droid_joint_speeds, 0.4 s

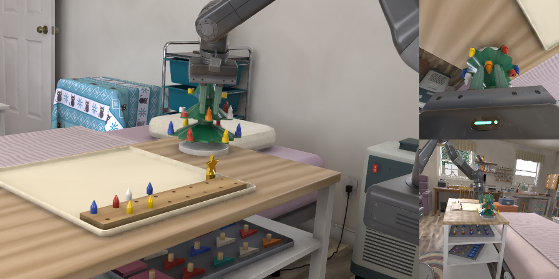R joints -24 43 83 -17 48 71, 618 126 922, 20 -15 -97, 60 80 0, 22. Torso joints 447. Base. Camera -381 1074 1158, 70 -67 -22, -68 -73 6

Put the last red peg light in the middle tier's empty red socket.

[-0.17, -0.13, 0.07, -0.01, 0.13, 0.23, 0.80, 0.000, 0.000, 0.000, 0.000]
